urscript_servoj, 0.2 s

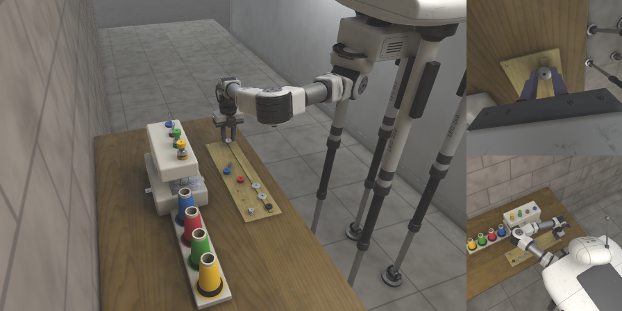R joints -28 96 103 123 92 76 -4, 583 -215 38, 0 0 -100, -100 1 0, 27. Torso joints 582. Base. Camera 949 869 775, -27 -77 -58, -94 33 0
servoj([-0.4818, 1.6740, 1.7981, 2.1398, 1.6115, 1.3209, -0.0749])
rq_move(192)
set_torso([0.582])
set_base([0.000, 0.000, 0.0000])

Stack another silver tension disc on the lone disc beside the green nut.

servoj([-0.5287, 1.7154, 1.7348, 2.1047, 1.5312, 1.3541, 0.0172])
rq_move(255)
